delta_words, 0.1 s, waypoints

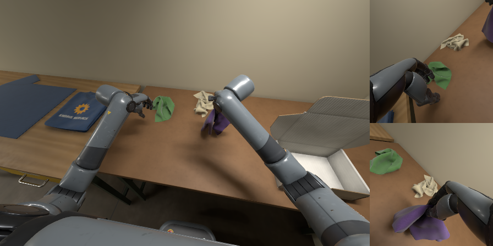R 158 449 481, -1 100 2, -3 -2 100, 0, tips 16 37 125, 24 53 126, 6 53 126, -13 48 121. L -198 476 497, 6 99 12, -40 13 -91, 41, tips 17 -18 124, 26 -75 124, 6 -76 125, -15 -75 121. Base. Head 9 49. Camera 625, 0 75 66, 100 0 0

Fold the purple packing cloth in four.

R left 5 down 29 away 18 tipaway 2 cw 9 open 1t506535484i498480491m500488494r500500500 L away 1 tipaway 0 close 1t500500500i500501501m500501499r500500500 B500500500 E503500
